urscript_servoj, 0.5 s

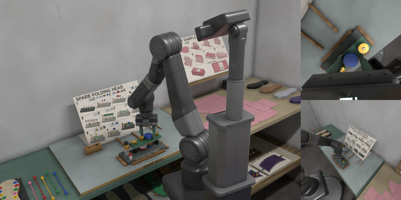R joints -24 27 109 0 43 53, 420 89 907, 0 0 -100, -49 -87 0, 52. Torso joints 440. Base. Camera -876 551 1699, 86 -33 -39, -38 -92 -7
servoj([-0.4190, 0.4725, 1.9082, 0.0008, 0.7576, 0.9307])
rq_move(134)
set_torso([0.440])
set_base([0.000, 0.000, 0.0000])

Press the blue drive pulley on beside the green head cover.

servoj([-0.4146, 0.4167, 1.8893, 0.0050, 0.8347, 0.9230])
rq_move(136)
